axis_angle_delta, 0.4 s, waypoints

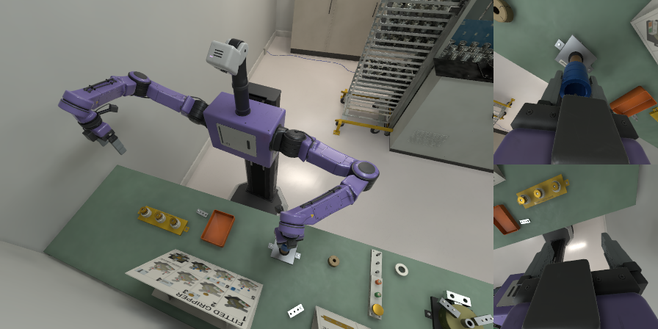R 451 -374 390, 0 0 -100, 0 -100 0, 94. L 417 370 140, 0 0 -100, 60 -80 0, 50. Base. Camera 685 401 1021, -49 -32 -81, -46 88 -7

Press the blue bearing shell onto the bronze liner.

right position: 0.0 0.0 0.0
left position: -0.2 -0.1 -3.3; gripper: 4.0
base: 0.0 0.0 0.0
